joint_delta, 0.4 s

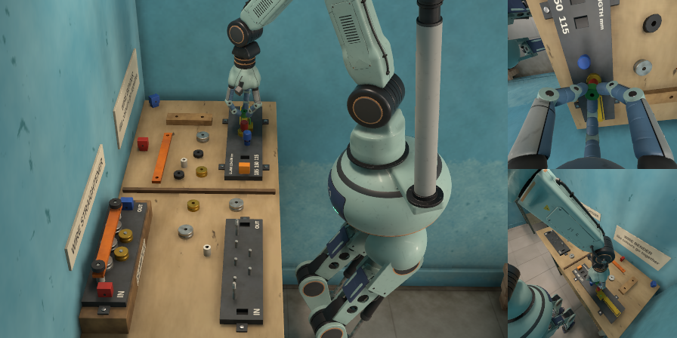R joints 40 9 126 10 39 2, 275 -232 107, 1 1 -100, 65 -76 0, 15, tips 0 -16 145, 13 7 145, -13 8 145. Torso joints 269. Base. Camera 557 1421 1132, -15 -79 -59, -98 18 1

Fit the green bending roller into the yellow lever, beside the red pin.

R572556487509461416485t500517491i478488486m522487485 B500500500
